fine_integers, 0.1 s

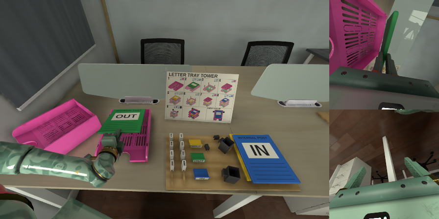R 169 -326 725, 41 0 -91, -2 100 -1, 110. L 409 356 894, 89 34 -30, 28 11 95, 10. Base. Head 20 44. Camera 134 28 1404, 68 25 -69, 34 -94 0
16904,-32635,72496,-227,27155,-35,11000,40910,35558,89447,11853,17330,12720,980,0,0,0,3487,7673

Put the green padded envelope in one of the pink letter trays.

16923,-32647,72479,-228,27158,-34,11000,41618,35711,86307,11844,17304,12735,749,4,-3,0,3475,7691
